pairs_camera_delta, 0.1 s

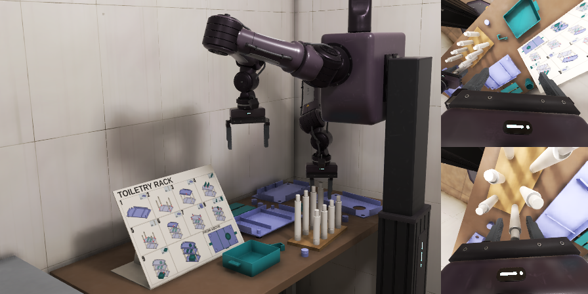R 369 178 1860, 3 98 20, -99 1 11, 50. L 90 -8 1666, 3 98 20, -99 6 -11, 110. Base. Camera 685, -3 -98 -20

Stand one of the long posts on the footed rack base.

R: position x=+0 y=+0 z=+0 grip=-40 | L: position x=+0 y=+0 z=+0 | base forward=+0 left=+0 turn_left=+0.0
